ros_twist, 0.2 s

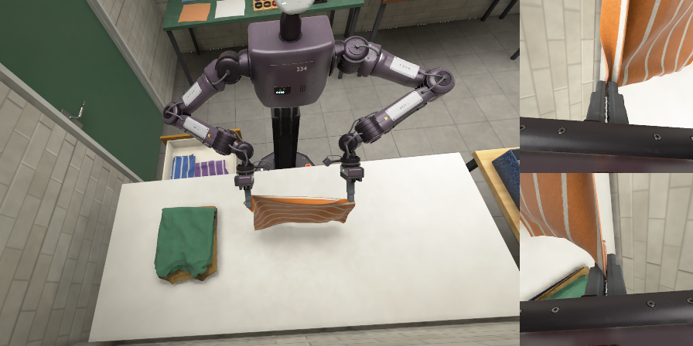R 521 -192 1120, 79 0 -62, 62 0 79, 2. L 520 194 1119, 79 0 -62, -62 0 -79, 2. Base. Camera 844 -85 2014, -45 -6 -89, 3 100 -9

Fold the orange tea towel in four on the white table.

right_twist: {linear: {x: 0.000, y: 0.000, z: 0.000}, angular: {x: 0.00, y: 0.00, z: 0.00}}
right_gripper: {position: 0.001}
left_twist: {linear: {x: 0.000, y: 0.000, z: 0.000}, angular: {x: 0.00, y: 0.00, z: 0.00}}
left_gripper: {position: 0.001}
cmd_vel: {linear: {x: 0.000, y: 0.000}, angular: {z: 0.00}}
